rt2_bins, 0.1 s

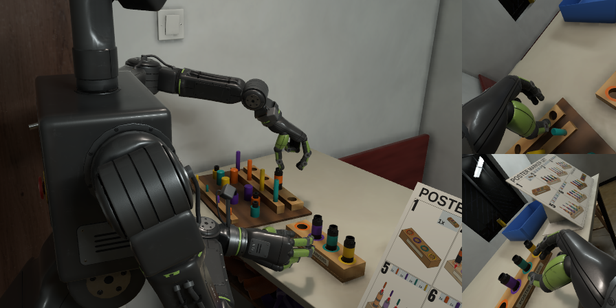R 431 67 850, 88 39 -28, 41 -91 1, 32, tips 15 23 124, 23 70 126, 6 71 125, -10 40 66, -21 39 60. L 552 339 903, -1 -2 -100, -99 16 1, 36, tips 15 -21 124, 23 -73 125, 7 -72 125, -10 -40 66, -21 -39 60. Base. Camera -63 -747 1405, 35 87 -36, 93 -37 2

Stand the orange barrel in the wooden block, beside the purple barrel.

0 128 128 128 128 128 128 169 128 128 128 128 128 128 128 128 128 128 128 128 128 128 128 131 146 126 130 129 118 158 128 128 128 128 128 128 128 128 128 128 128 128 128 128 128 128 128 128
